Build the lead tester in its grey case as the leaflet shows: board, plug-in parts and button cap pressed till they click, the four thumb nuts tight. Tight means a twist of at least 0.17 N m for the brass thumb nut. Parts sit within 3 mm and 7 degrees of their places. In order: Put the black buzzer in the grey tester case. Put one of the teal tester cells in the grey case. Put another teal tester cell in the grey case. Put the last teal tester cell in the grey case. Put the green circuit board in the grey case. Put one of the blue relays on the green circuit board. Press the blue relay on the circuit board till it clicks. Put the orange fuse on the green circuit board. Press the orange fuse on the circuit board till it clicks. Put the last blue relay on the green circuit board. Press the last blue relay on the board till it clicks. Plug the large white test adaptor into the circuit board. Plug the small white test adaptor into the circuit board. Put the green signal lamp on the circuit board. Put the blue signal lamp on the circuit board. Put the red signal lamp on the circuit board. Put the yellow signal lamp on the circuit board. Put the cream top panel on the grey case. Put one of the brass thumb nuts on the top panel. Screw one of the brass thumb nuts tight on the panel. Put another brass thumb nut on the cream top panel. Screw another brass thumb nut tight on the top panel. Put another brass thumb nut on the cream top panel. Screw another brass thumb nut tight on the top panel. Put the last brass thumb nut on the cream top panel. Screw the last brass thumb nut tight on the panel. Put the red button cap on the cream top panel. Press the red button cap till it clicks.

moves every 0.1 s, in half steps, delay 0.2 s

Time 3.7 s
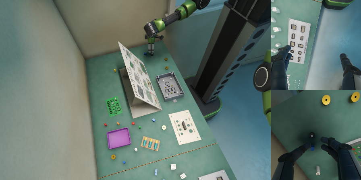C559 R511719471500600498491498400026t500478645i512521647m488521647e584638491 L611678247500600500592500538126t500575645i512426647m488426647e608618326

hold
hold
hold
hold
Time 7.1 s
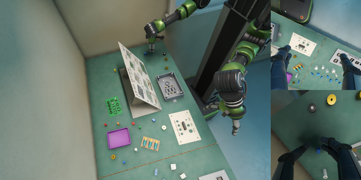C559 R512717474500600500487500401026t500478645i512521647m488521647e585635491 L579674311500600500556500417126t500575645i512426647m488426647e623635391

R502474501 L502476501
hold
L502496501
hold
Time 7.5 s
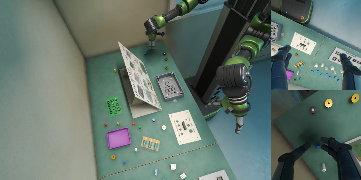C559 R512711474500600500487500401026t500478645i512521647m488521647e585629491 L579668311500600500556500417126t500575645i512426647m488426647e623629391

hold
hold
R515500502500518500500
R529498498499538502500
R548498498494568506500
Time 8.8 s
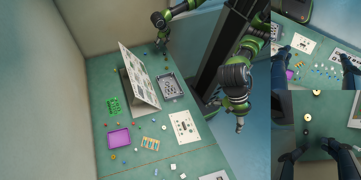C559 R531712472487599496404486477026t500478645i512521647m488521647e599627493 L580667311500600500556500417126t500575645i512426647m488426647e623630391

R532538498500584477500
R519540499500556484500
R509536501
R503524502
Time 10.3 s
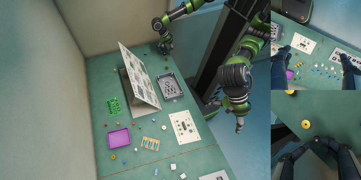C559 R537726471500600501405500533026t500478645i512521647m488521647e594628490 L579667311500600500556500417126t500575645i512426647m488426647e623630391

hold
R502504501
Rt500503500i500495499m500495499
Rt500504500i500494499m500494499
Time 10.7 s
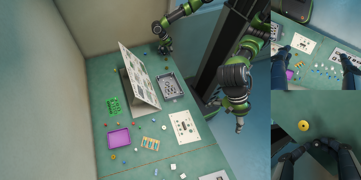C559 R537730471500600501405500532026t500478645i512521647m488521647e592628489 L579667311500600500556500417126t500575645i512426647m488426647e623630391

Rt500504501i500494500m500494500
Rt500504500i500495500m500495500
Rt500505500i500495500m500495500
Rt500501500i500499500m500495500
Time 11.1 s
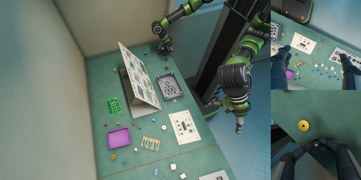C559 R537730471500600501405500532016t500482646i512515647m488515647e592628489 L579667311500600500556500417126t500575645i512426647m488426647e623629391

Rt500504499i500498499m500498499
Rt500505498i500496498m500497498
hold
Rt500506498i500495499m500496499
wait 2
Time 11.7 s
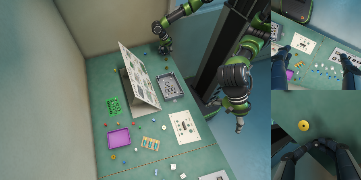C559 R537730471500600501405500532015t500483646i512515647m488514647e592628489 L579667311500600500556500417126t500575645i512426647m488426647e623630391

R502472501
R500442496
R499406469499492502500
R498392436498482503500
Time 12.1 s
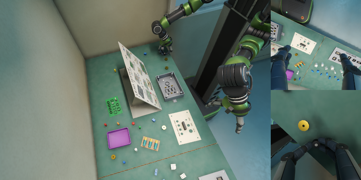C559 R537728471500600501405500533014t500483646i512514647m488514647e594628490 L579667311500600500556500417126t500575645i512426647m488426647e623630391

R500410393499472502500
R498440360500464500500
R498472337501458498500
R497488327501456498500
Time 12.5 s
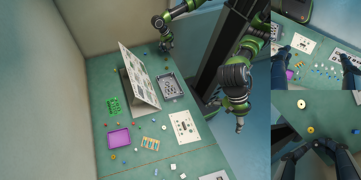C559 R537712459498600500403498522014t500483646i512514647m488514647e593628495 L580667311500600500556500417126t500575645i512426647m488426647e623630391

R496496324499456497500
R498500325498458499500
R498504325498460499500
R501514332498464499500
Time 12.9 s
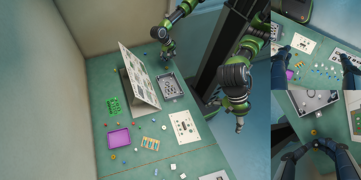C559 R535710430499600502400499497014t500483646i512514647m488514647e575630486 L579667311500600500556500417126t500575645i512426647m488426647e623630391

R501540367498472499500
R500564412498482499500
R501566459
R500552484
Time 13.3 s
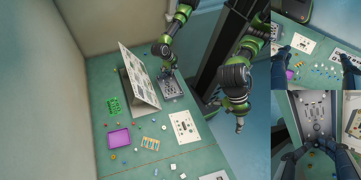C559 R535714404498600502403499477014t500483646i512514647m488514647e561626465 L579667311500600500556500417126t500575645i512426647m488426647e623629391

R501528498
hold
R501502503
hold
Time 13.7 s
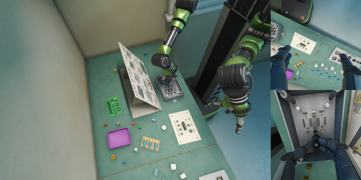C559 R535723400499600501403499475014t500483646i512514647m488514647e558624459 L579667311500600500556500417126t500575645i512426647m488426647e623629391

hold
hold
hold
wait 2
R502502501502498501500
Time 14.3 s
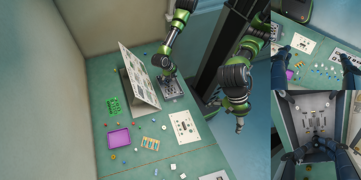C559 R535723400499600501403499475014t500483646i512514647m488514647e558625459 L579667311500600500556500417126t500575645i512426647m488426647e623629391

R502506501503498502500
R500514500
R501520503
R501524503
R501524503500500500500
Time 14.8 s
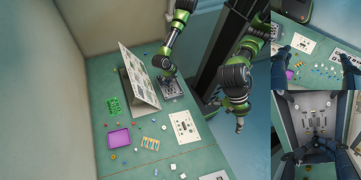C559 R535725400498600503403499474014t500483646i512514647m488514647e557624457 L579667311500600500556500417126t500575645i512426647m488426647e623629391

R501518503
hold
hold
hold
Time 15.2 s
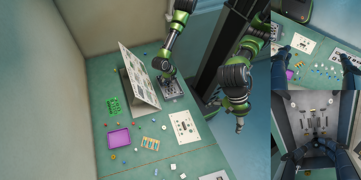C559 R535728400498600503403499474014t500483646i512514647m488514647e556622454 L579667311500600500556500417126t500575645i512426647m488426647e623629391

hold
Rt500503499i500498499m500498499
Rt500501500i500500501m500500501
Rt500499500i500502500m500502500
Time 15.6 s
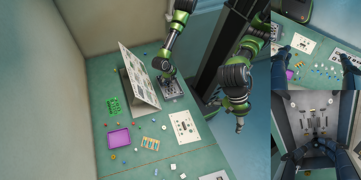C559 R535728400498600503403498474014t500482646i512514646m488514647e556622454 L579667311500600500556500417126t500575645i512426647m488426647e623629391

Rt500498500i500503500m500503500
Rt500497499i500505500m500505500
Rt500496500i500507501m500508501
Rt500497500i500508501m500509501
